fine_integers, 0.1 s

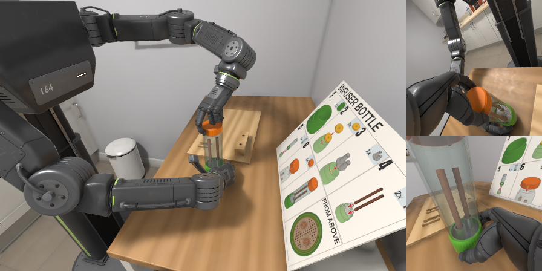R 517 41 17, -47 61 -64, 80 61 0, 56, tips 13 4 104, 20 73 106, 6 72 105, -9 36 47, -19 36 42. L 510 47 185, 0 0 -100, 62 78 0, 52, tips 14 -6 105, 20 -71 106, 6 -72 106, -8 -36 47, -18 -35 42. Base. Camera 621 -419 471, -24 80 -55, 97 23 -8
51696,4107,1725,-10270,-20727,-4787,5593,1328,351,10445,2023,7255,10584,588,7152,10548,-876,3630,4667,-1856,3556,4245,51017,4653,18547,10381,29613,-33,5232,1374,-634,10477,2003,-7095,10552,565,-7157,10560,-816,-3600,4720,-1844,-3510,4245,0,0,0

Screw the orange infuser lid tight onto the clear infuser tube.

51674,4132,1645,-10273,-20721,-4764,4140,1415,3734,9846,1872,5514,10350,500,5632,10295,-906,3572,4645,-1822,3556,4236,51025,4639,18572,9930,29776,-41,5370,1344,-616,10474,2010,-7242,10549,565,-7312,10564,-830,-3542,4715,-1818,-3513,4235,-2,-2,0
